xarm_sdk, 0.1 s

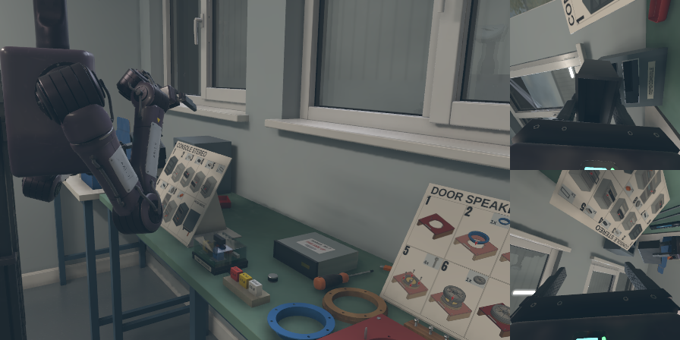R 379 147 399, 69 60 -40, -72 61 -34, 110. L 373 615 214, 97 16 18, 13 30 -94, 58. Base. Camera 17 -1122 498, 44 88 -20, 90 -44 2
right.set_servo_cartesian([379.4, 147.4, 399.2, -139.2, 58.3, -93.8])
right.set_gripper_position(850)
left.set_servo_cartesian([373.2, 615.4, 213.6, -78.9, 15.7, -77.5])
left.set_gripper_position(445)
base.move(0.0, 0.0, 0.0)

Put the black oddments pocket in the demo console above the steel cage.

right.set_servo_cartesian([379.6, 146.9, 399.2, -139.2, 58.4, -93.8])
left.set_servo_cartesian([419.8, 635.9, 192.2, -84.1, 3.5, -72.3])
left.set_gripper_position(368)
base.move(0.1, 0.1, 0.0)
